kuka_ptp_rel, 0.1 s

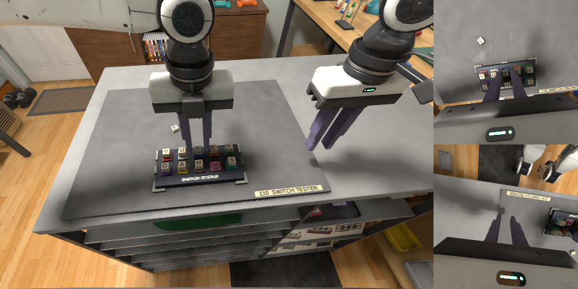R joints 96 52 -83 114 98 -99 -123, 406 -218 85, 0 0 -100, -10 99 0, 26. L joints 110 19 -103 101 107 -82 85, 413 42 71, 1 2 -100, 11 -99 -2, 26. Torso joints 349. Base. Head 0 52. Camera 145 0 411, 62 0 -79, 0 -100 0

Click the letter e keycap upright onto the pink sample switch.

L: PTP_REL {A1 0.33, A2 0.84, A3 -0.04, A4 -1.37, A5 0.38, A6 -0.67, A7 0.82}
